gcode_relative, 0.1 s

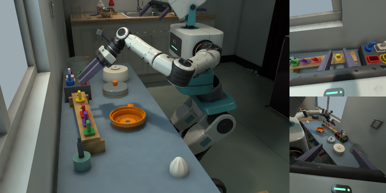R 218 -306 338, 64 64 -42, 74 -67 11, 128. L 634 267 163, 75 12 -65, 16 -99 0, 46. Base. Camera 554 1277 546, -17 -89 -43, -98 19 0

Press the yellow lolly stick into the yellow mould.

T2 G91 G1 X-0.5 Y0.8 Z-5.2
